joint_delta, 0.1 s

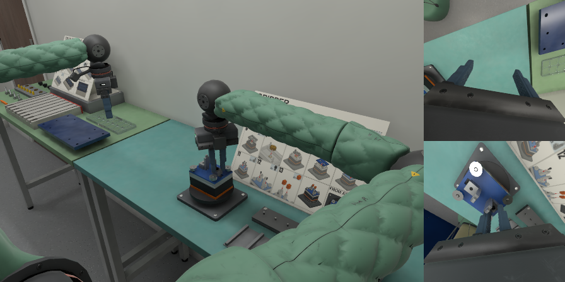R joints 85 29 -83 106 -94 95 35, 724 7 980, 0 0 -100, 66 -75 0, 16. L joints 103 63 -98 98 96 -93 -10, 785 460 1063, 0 0 -100, 71 71 0, 88. Torso joints 644. Camera 6 -388 1487, 77 44 -46, 47 -88 -5

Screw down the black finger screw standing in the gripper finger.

R500500500500499500511506
